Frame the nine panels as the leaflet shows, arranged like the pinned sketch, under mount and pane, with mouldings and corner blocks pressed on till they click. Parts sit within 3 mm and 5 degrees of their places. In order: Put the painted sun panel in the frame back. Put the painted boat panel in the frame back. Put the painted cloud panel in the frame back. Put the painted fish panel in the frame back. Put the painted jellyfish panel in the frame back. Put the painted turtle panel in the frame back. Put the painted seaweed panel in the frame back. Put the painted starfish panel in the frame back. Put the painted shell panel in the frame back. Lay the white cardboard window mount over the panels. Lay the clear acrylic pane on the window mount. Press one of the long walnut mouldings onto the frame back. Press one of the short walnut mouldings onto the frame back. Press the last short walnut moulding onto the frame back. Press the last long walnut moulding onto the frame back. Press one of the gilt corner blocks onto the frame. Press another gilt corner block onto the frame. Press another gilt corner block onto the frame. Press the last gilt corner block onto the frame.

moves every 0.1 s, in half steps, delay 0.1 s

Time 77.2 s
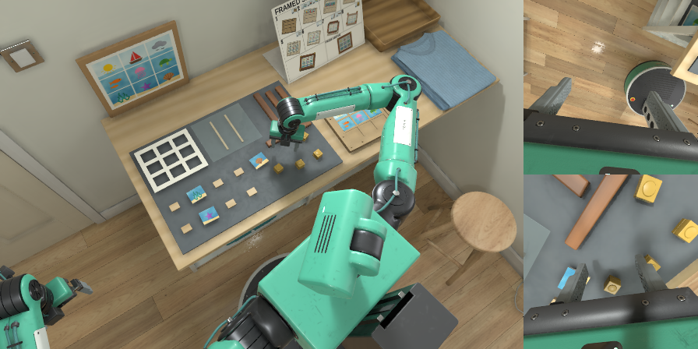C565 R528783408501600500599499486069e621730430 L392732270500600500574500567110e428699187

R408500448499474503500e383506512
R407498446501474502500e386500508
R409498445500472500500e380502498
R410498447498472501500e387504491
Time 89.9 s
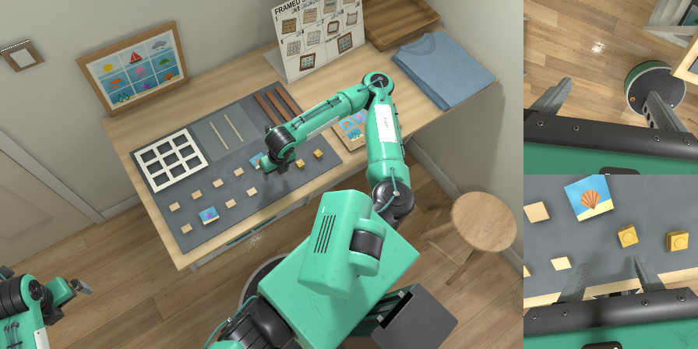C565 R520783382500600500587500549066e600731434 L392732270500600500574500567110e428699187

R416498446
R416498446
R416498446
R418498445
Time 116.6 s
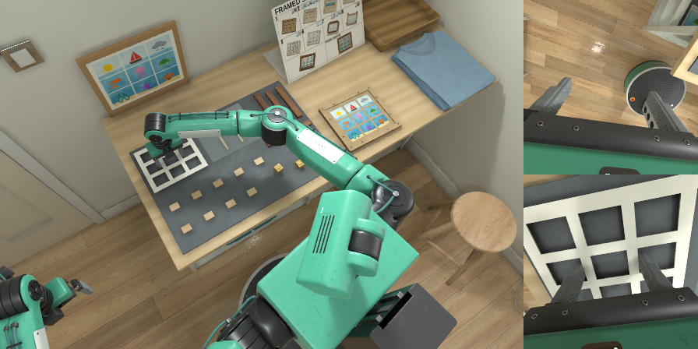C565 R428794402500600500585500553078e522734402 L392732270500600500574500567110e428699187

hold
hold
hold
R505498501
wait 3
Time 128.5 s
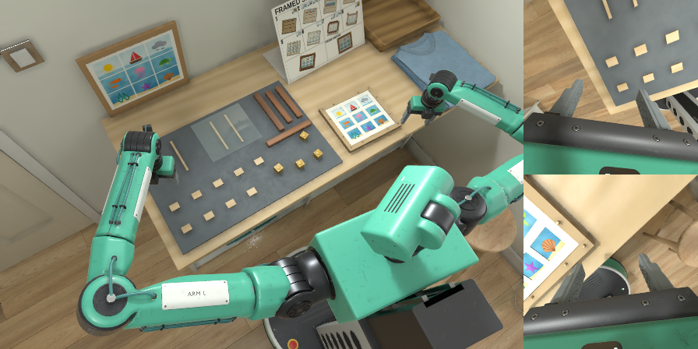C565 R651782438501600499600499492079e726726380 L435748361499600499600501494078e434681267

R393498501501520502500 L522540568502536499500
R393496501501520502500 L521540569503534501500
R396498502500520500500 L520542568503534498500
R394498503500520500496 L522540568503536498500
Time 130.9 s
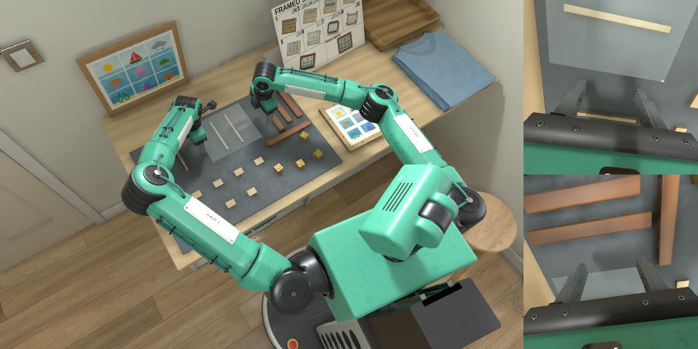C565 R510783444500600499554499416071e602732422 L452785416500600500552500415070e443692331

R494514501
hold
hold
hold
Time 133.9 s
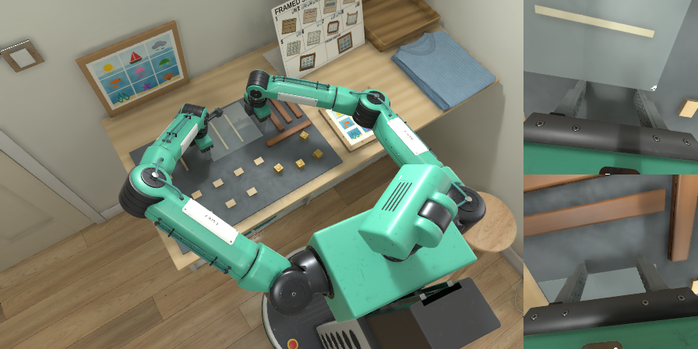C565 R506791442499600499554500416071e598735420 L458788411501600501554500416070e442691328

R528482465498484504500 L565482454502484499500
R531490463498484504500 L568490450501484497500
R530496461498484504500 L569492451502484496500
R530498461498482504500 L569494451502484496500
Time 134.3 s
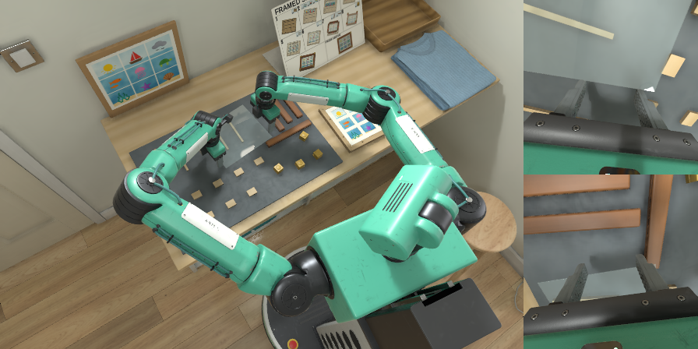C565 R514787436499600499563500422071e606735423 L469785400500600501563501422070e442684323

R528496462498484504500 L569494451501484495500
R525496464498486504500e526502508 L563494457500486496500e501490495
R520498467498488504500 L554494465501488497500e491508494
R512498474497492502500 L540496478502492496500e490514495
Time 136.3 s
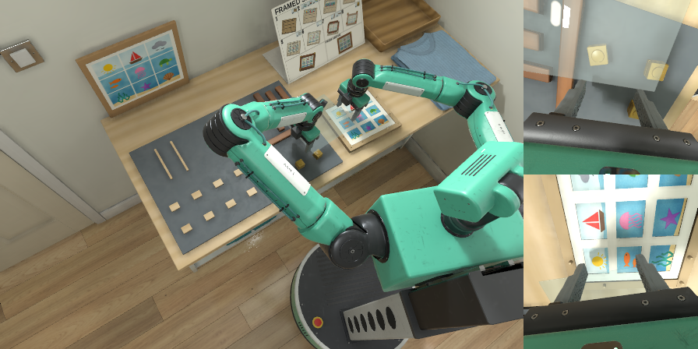C565 R598787453498600499559500419071e683735430 L551785419501600501558500419070e489680362

B501452461
B501462469
B501473478
B500486488
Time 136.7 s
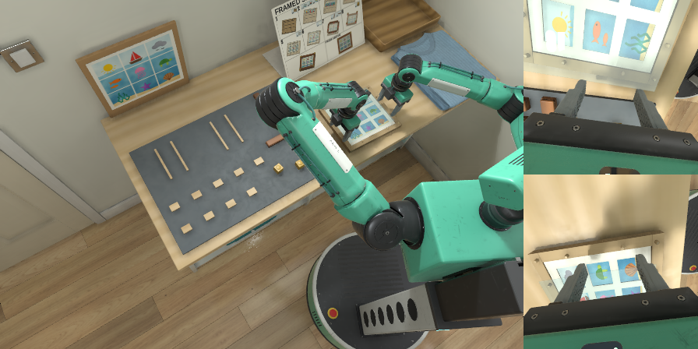C565 R635787459498600499549500413071e719735426 L584785430501600500549500413070e518680382

hold
hold
hold
hold
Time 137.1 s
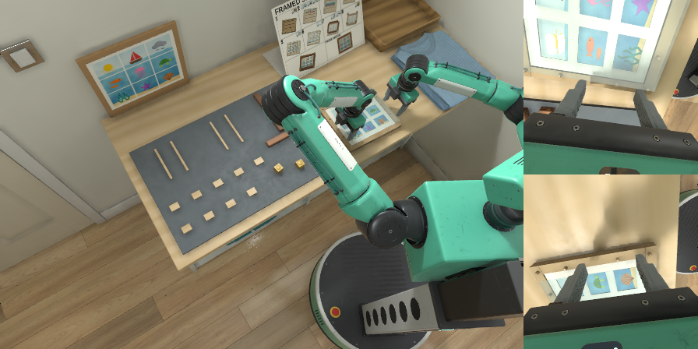C565 R637787458499600499548500412071e725735424 L587785431501600501548500412070e523680385

hold
hold
hold
R487500494496500500500 L507502503501500495500
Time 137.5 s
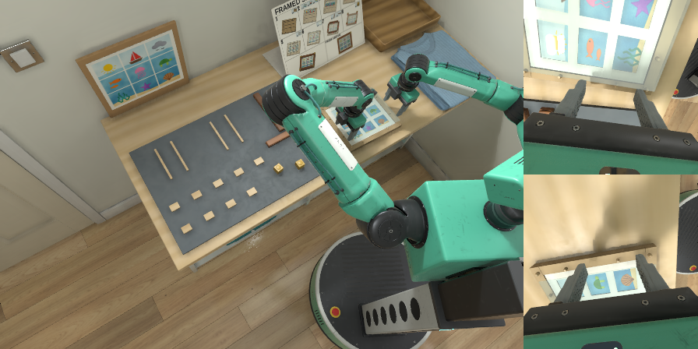C565 R638787459499600499548500412071e725735424 L587785431501600501548500412070e523680385

R485502498495500499500 L503508505499500491500
R485506498496500498500 L502510508499500491500
R486506497497500499500 L504510507500500493500
R489504493
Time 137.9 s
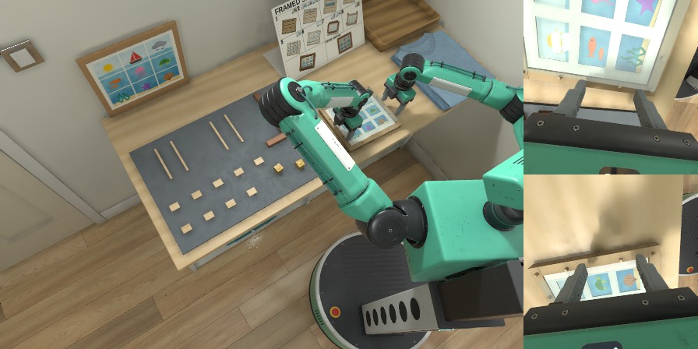C565 R636788460502600497549497413071e721735425 L586787432505600499548497413070e521682385

L510498501
hold
hold
R491502494 L509500504
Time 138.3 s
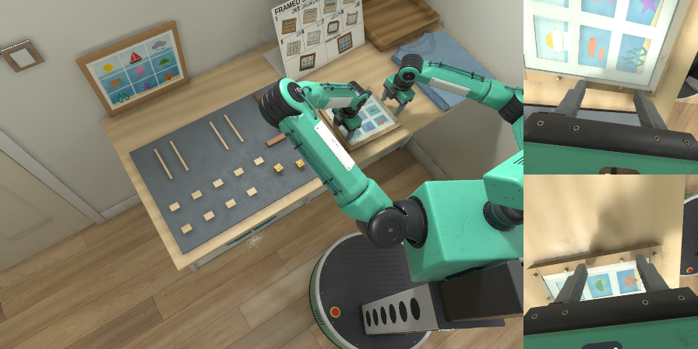C565 R636789460503600497549496413071e720736425 L586788432505600498549496413070e521683385

R493506492 L511504503503500498500
R493510492 L511506503
R493510492 L511504503
R493506492 L511504503
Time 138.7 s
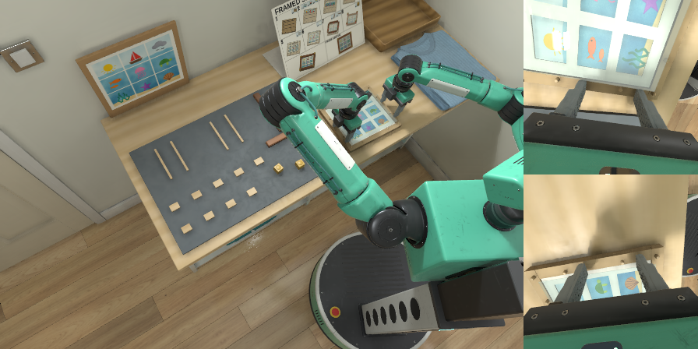C565 R636791460502600497549496413071e721736425 L586790432505600499549497413070e521684386

R492502491
R489500490 L508498502
R488498491499502505500 L505496501
R489500490
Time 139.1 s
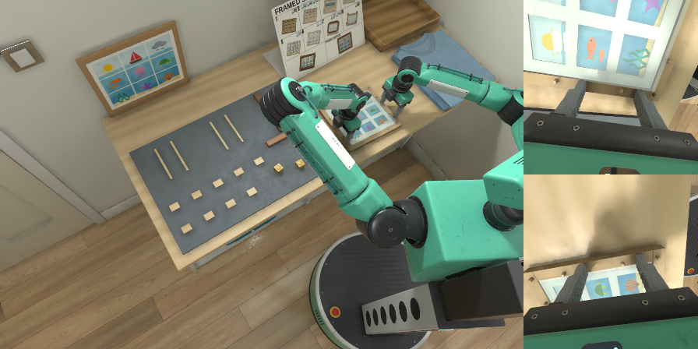C565 R636792460502600497549496413071e720737425 L586791432504600499549497413070e522684386

R492502491499502505500 L510496501502500499500
R491500494 L509496504
R491498496499500505500 L509494506
hold
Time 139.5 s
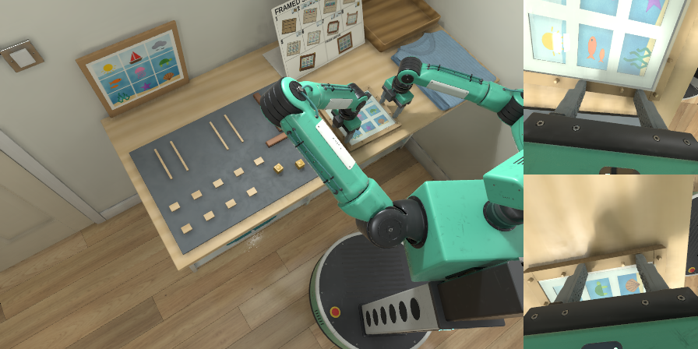C565 R636792460501600497549497413071e721738424 L586791432504600498549497413070e522684386

R491498494 L509496504
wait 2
R494498494 L507496503502500499500
R496498498499502503500 L504498500
R499498498500500500500 L503498498
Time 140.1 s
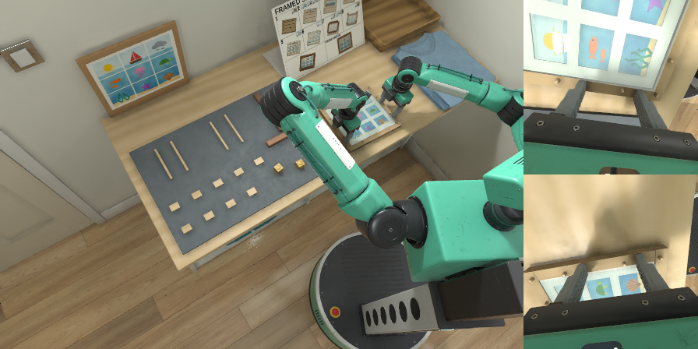C565 R636792460501600497549497413071e721738424 L585791432503600498549497413070e522684386

L502498499
R502498499 L501498497500500500500
R504498500 L500498496
R507496500 L498498497
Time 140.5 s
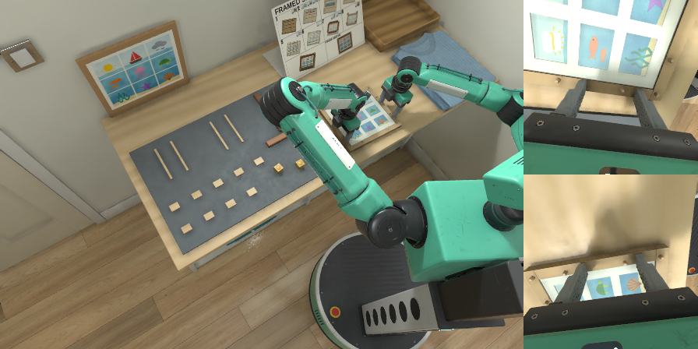C565 R635792460501600497549497413071e720738424 L585791432504600499549497413070e522684386

R507494500 L498494497
R504484500 L498484497
R503474498 L500472496
R503466498 L501466497
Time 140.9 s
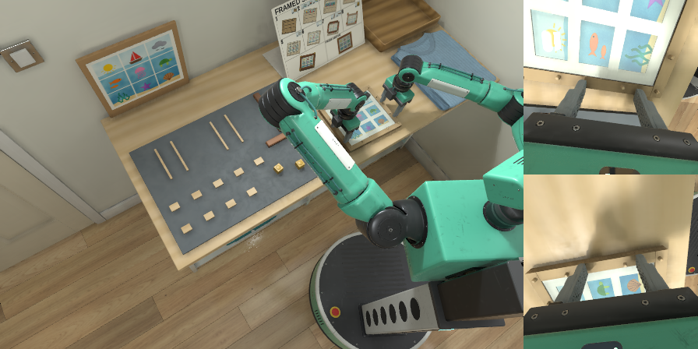C565 R636791461501600497549497413071e721737424 L584790432504600498549497413070e521684385

R502466499 L502468499
R502478499 L502480499
hold
hold
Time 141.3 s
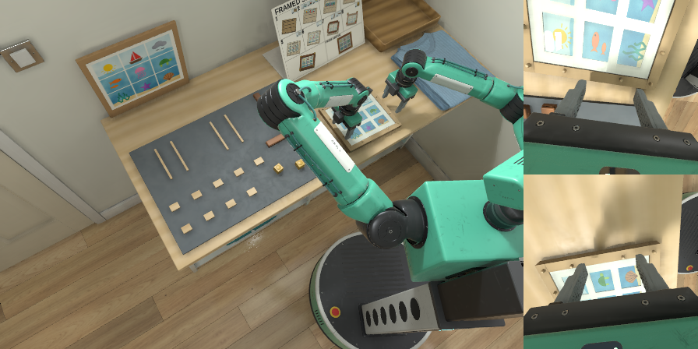C565 R636785461501600497549497413071e721735425 L584784431504600499549497413070e520681382

hold
B501508508
B502523521
B502537534
B502548544
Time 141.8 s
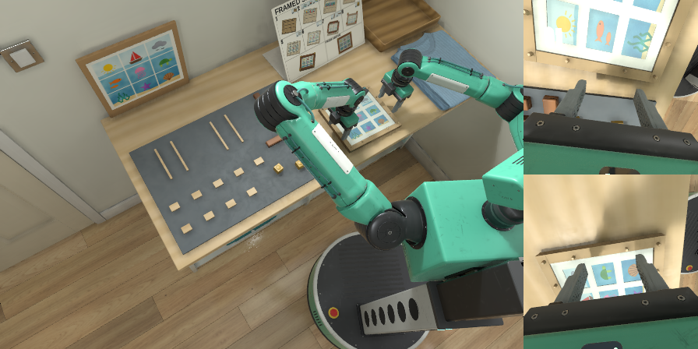C565 R629785461500600497552498414071e713735427 L578783430503600499551497414070e513681379

B503554550
B503553550
B502548546
B502538537
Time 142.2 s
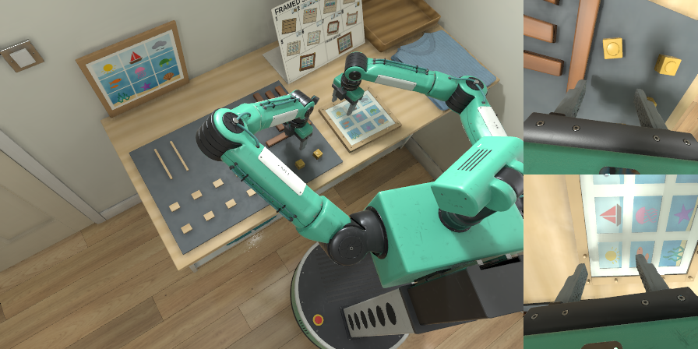C565 R582785455501600497564497423071e672735435 L536784417504600499563497423070e482681357

B502524524
B501510510
hold
L507496500
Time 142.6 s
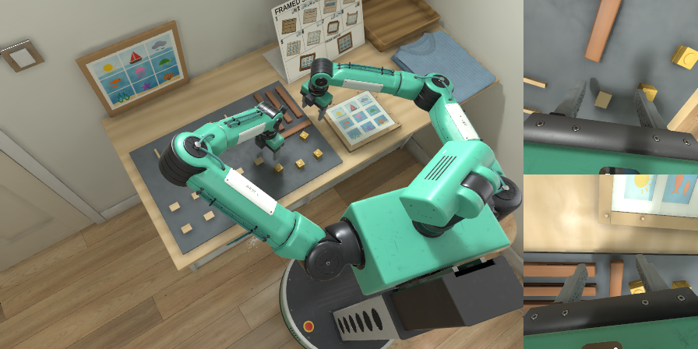C565 R559785450502600498569497428071e651735436 L516784408504600500569497428070e467681345

hold
hold
hold
hold
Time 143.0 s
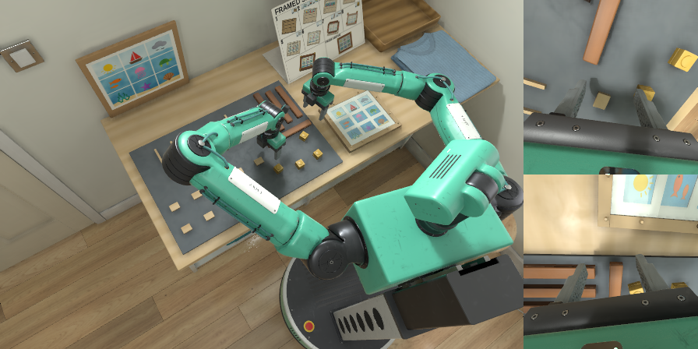C565 R560785450501600497569497428071e651735436 L517784408504600499569497428070e467681345

hold
hold
hold
R501486497 L502484499
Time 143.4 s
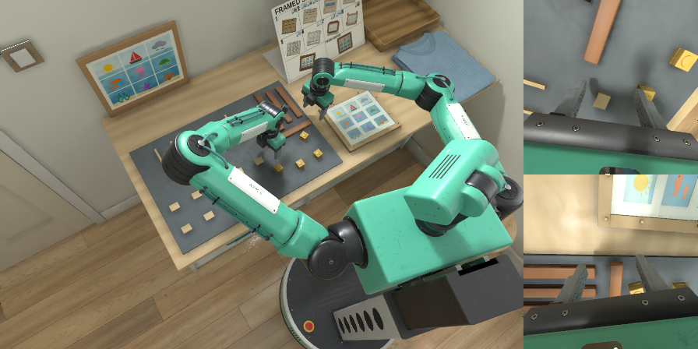C565 R560785450501600497569497428071e651735436 L517784408504600499569497428070e467681345

R496476493500502500485 L499468498
R472476477501506502500 L490444495
R448480461501510502471 L478426490
R432486450503512501500 L450434483501500502500
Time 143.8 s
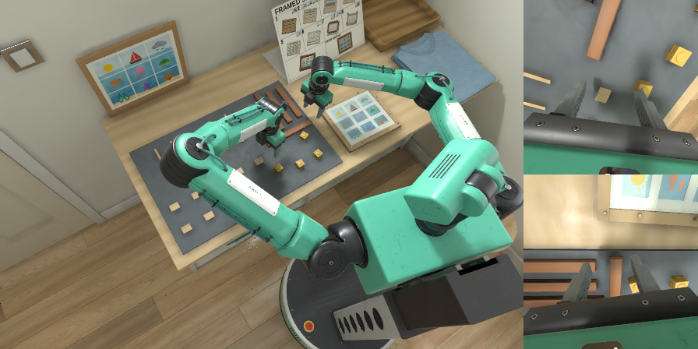C565 R557782448501600497568497426056e648733436 L516777408504600499569497428070e466679341

R426494444503514501500 L424454475
R424500443503516501500e427496476 L410476470499500503500
R426504444503514501500e425496473 L407492470
R434512449501512502500e431504471 L407498470499500503500
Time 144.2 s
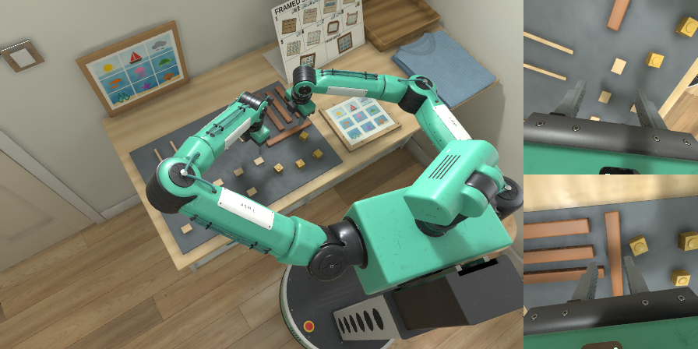C565 R540780436501600499559499419039e633732432 L500766403503600500569498428070e460679325

R444524457501512502500 L407498470
R467526473 L406498468500500504500
R488522488501502502500 L406498468
R501512497 L412498471500500504500
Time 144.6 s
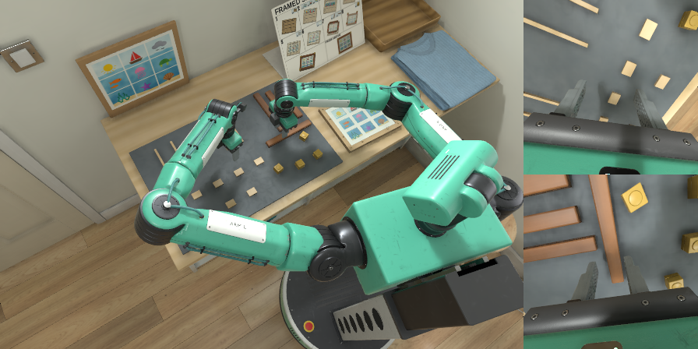C565 R528785428501600500553500415039e621734426 L478766397502600500569499428070e454687310

L421498473
L441498480
L464498487
L484498493
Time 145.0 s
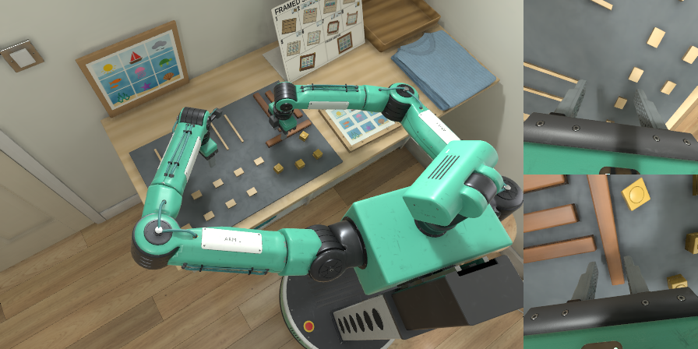C565 R527787427500600500552500415039e621735426 L461767391501600500569499428070e451694300

hold
hold
hold
hold
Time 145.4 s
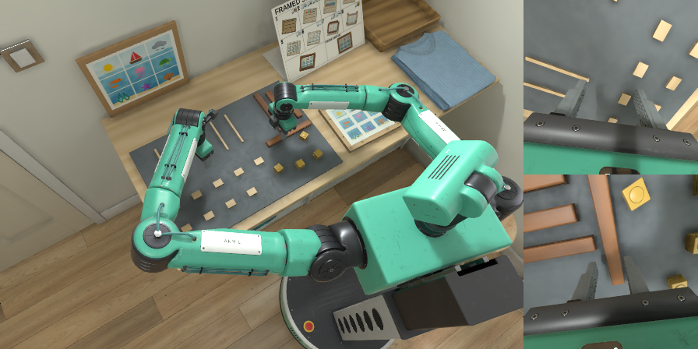C565 R528787427500600500553500415039e621735426 L459767390501600500569500428070e451694299

R501498497
R499498498
L502496499
hold
hold
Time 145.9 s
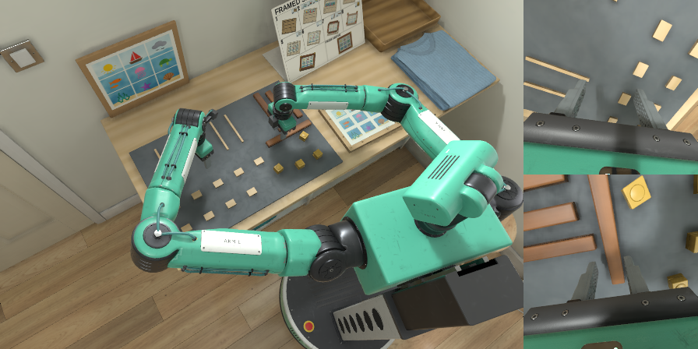C565 R527787427500600500553500415039e620735426 L459766390500600500569500428070e451694299

hold
R507510496
R510522494
R508528498
R504528500500498500500
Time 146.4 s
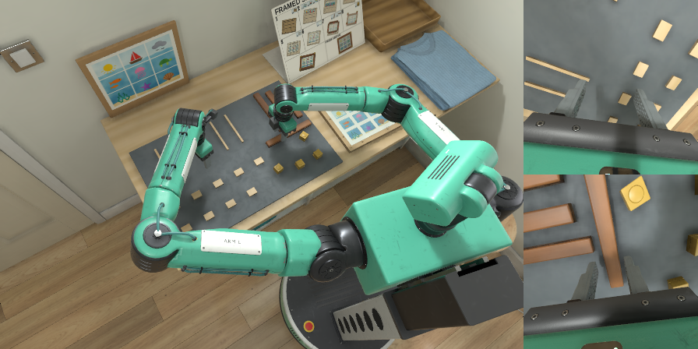C565 R528789427500600500553500415039e621737426 L459766391500600500569500428070e451694299

R502522499
R501512497
R502504499
hold
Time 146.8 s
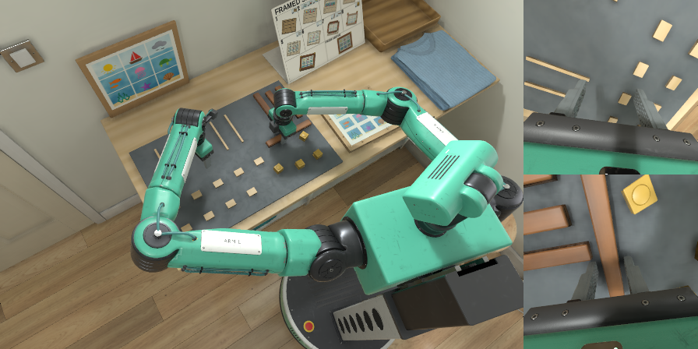C565 R528795427500600500553500415039e621740426 L459766391500600500569500428070e451694299

hold
R503496498500500500477
hold
R502498499
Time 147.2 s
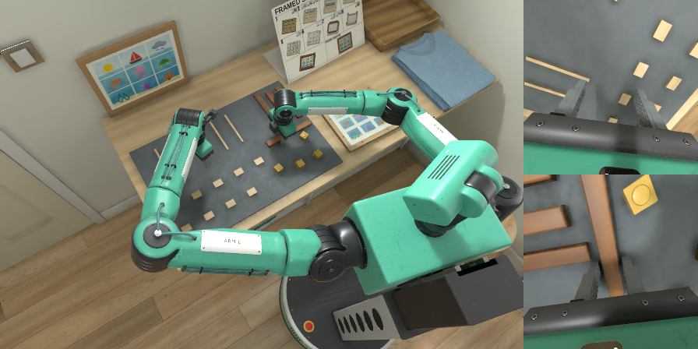C565 R528795427500600500553500415024e621740426 L459766391500600500569500428070e451694299

hold
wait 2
R503484498500500500490
R504468500
R517446509e511468510
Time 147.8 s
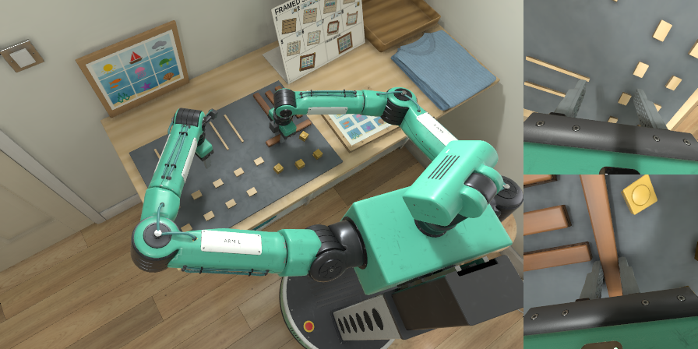C565 R528794427500600500553500415024e621740426 L459766391500600500569500428070e451694299

R533434520 Le498506504
R555446537500502500500
R572468550
R582484558500502500500
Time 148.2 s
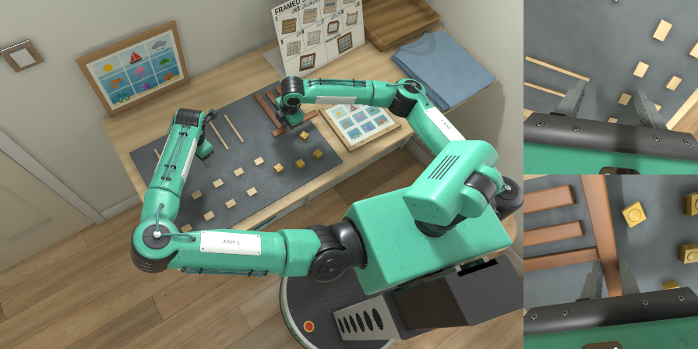C565 R535782431500600500553500415023e628733430 L459766390500600500569500428070e450695299

R582494558
R582498558500502500500e572500519
R582498558e570498516
R583496557e568500513
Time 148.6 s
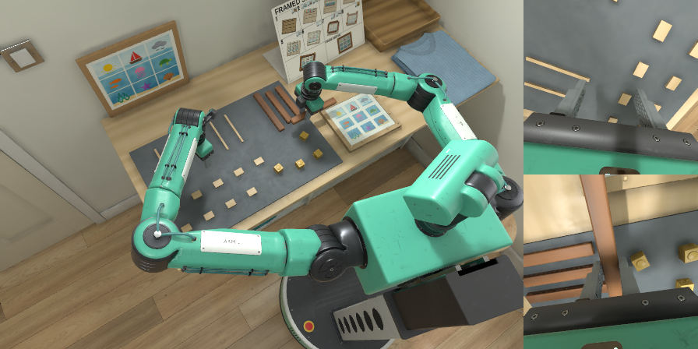C565 R553780445500600500552500414023e646733435 L459766391500600500569500428070e450695299

R583498557500502500500e569496510
R583500557
R582502558499502498500
R577512554
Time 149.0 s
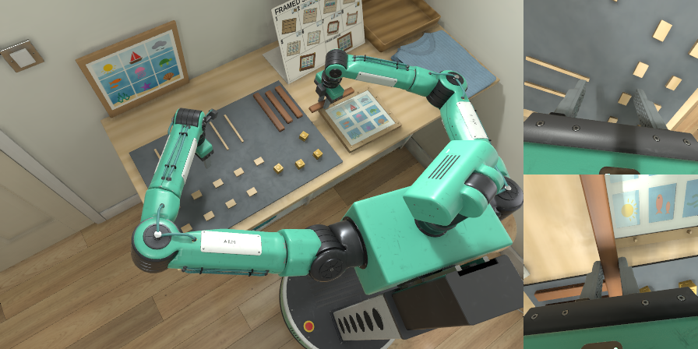C565 R571780457499600500551500414023e662732437 L459766391500600500569500428070e450696299

R565522545502502499500
R540528527
R518526510
R505516501500500500500
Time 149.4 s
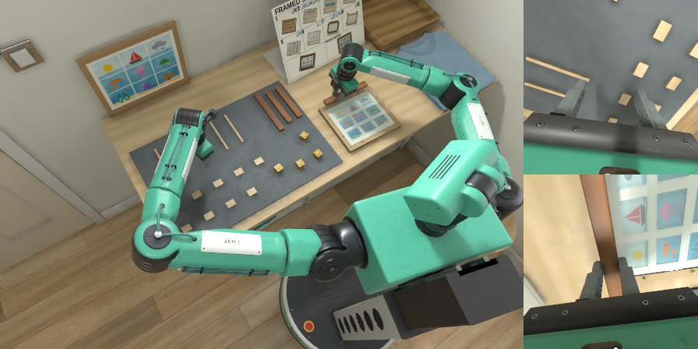C565 R585785467500600500550500413023e672735437 L459766391500600500569500428070e450696299

hold
hold
hold
R509506499
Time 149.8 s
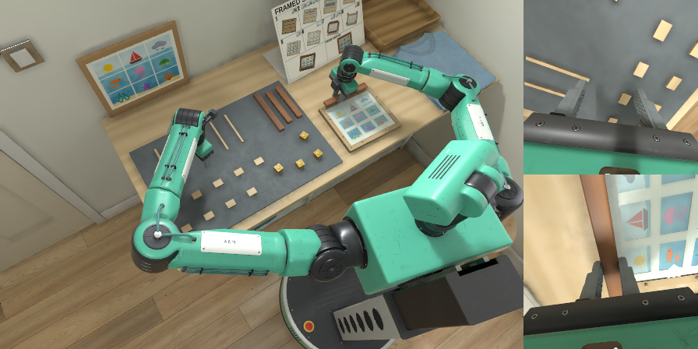C565 R585787468500600500550500413023e673736437 L459766391500600500569500428070e450696299

R514516501
R512514500
R506508499
R503506498
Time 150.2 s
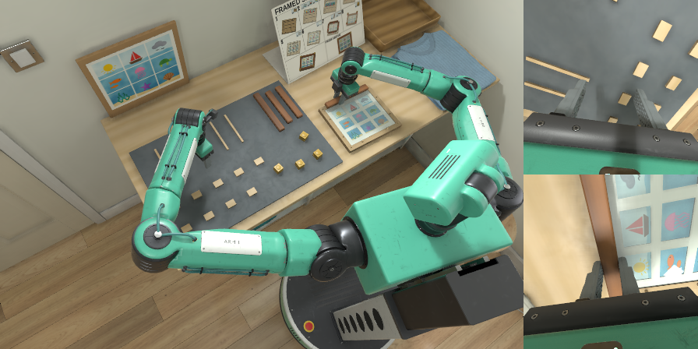C565 R587790468500600500550500413023e674738437 L459766391500600500569500428070e450696299

R502510499
R502514499e497502499
R502516499
R502512499
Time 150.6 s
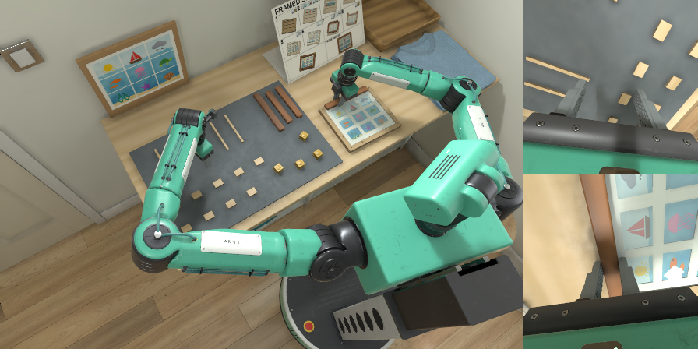C565 R587792468500600500550500413023e674738436 L459766391500600500569500428070e450696299

hold
hold
R502506499
R502502499500500500515
R502500499500500500509
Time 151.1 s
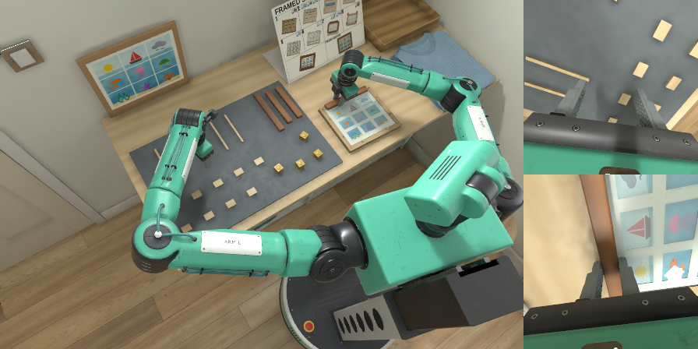C565 R587793468500600500549500413023e674738436 L459766390500600500569500428070e450695299

R502498499
hold
hold
hold
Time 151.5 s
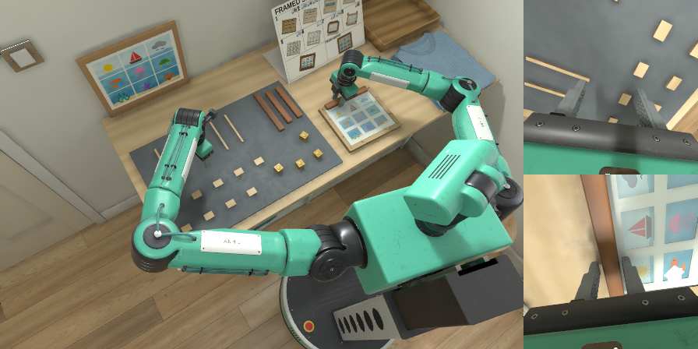C565 R587793468500600500550500413032e674738437 L459766391500600500569500428070e450695299

hold
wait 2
R502482499
R498466497501496502500
R486454492501486502500
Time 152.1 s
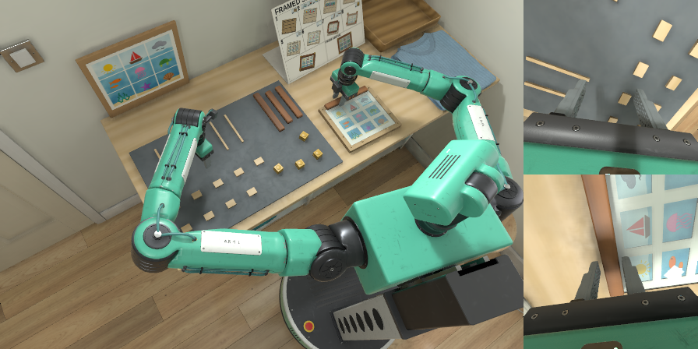C565 R587790468500600500550500413032e674738437 L459766391500600500569500428070e450695299

R473452490500474500503
R464462491500466500500
R461478489500462500500
R459488487500462500500
